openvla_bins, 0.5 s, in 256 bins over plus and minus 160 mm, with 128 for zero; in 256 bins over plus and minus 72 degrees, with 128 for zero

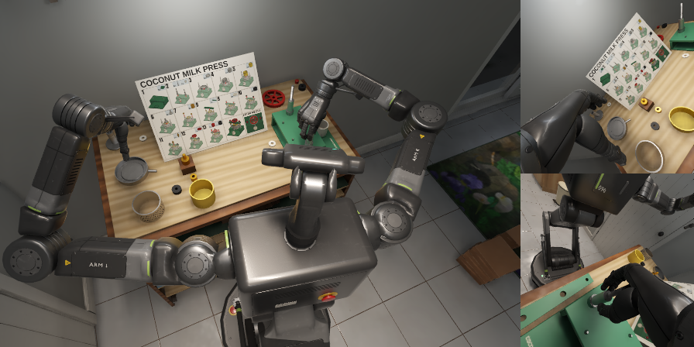R 177 -139 1092, -2 56 83, -64 63 -44, 24, tips 14 27 125, 24 66 126, 6 66 125, -10 40 66, -21 39 59. L -347 -92 846, -2 56 83, 1 83 -56, 96, tips 15 12 123, 21 -106 124, 4 -106 125, -13 -107 122, -28 -104 102. Base. Camera 977, 1 -55 -83

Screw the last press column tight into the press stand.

127 128 128 129 106 95 63 128 128 128 128 128 128 128 128 128 128 128 128 128 128 128 127 128 128 128 128 128 255 128 128 128 128 128 128 128 128 128 128 128 128 128 128 128 128 128 128
